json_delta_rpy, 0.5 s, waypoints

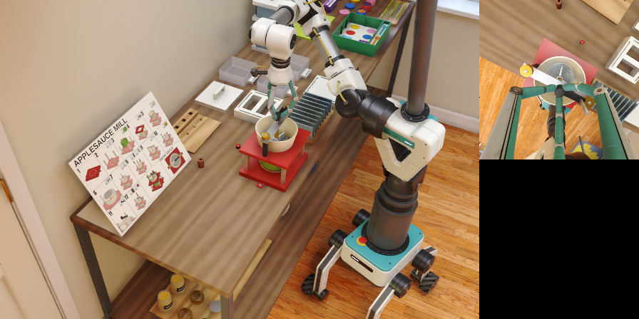R 333 -357 1024, 1 0 -100, -96 -28 -1, 15, tips 0 -12 199, 12 7 199, -14 8 199. Base. Camera 1375 553 2119, -50 -53 -69, -73 69 0

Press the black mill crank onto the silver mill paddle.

{"arm": {"position": {"x": 0.5, "y": 0.1, "z": -13.7}, "rotation": {"roll": -0.1, "pitch": -0.1, "yaw": -0.2}, "grip": 0.00, "thumb": {"thumb_x": 0.0, "thumb_y": 15.0, "thumb_z": -5.0}, "index": {"index_x": -21.0, "index_y": -11.0, "index_z": -9.0}, "middle": {"middle_x": 23.0, "middle_y": -13.0, "middle_z": -10.0}}, "base": {"forward": 0.2, "left": 0.0, "turn_left": 0.0}}
